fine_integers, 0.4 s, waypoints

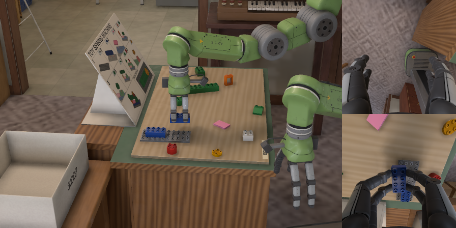R 588 -106 77, 0 -1 -100, 15 99 -1, 25, tips 19 -20 146, 18 20 146, -18 20 146, -18 -21 146. L 370 342 99, 0 0 -100, 0 -100 0, 126, tips 18 74 147, 18 -74 147, -18 -74 147, -18 74 147. Base. Camera 807 1366 891, -11 -87 -48, -99 14 -2
58781,-10639,7653,-2409,-31298,131,2486,1858,-2036,14566,1842,2050,14579,-1842,2042,14565,-1842,-2059,14563,36991,34218,9861,-31400,20,16,12610,1842,7401,14657,1842,-7409,14653,-1842,-7409,14653,-1842,7409,14653,0,0,0

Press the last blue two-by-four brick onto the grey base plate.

60469,-8134,6581,-3712,-31204,71,992,1854,601,13298,1842,-1744,12482,-1842,-1650,12569,-1842,1499,12692,37013,34259,9834,-31403,19,25,12610,1842,7401,14657,1842,-7409,14653,-1842,-7409,14653,-1842,7409,14653,-3,0,1
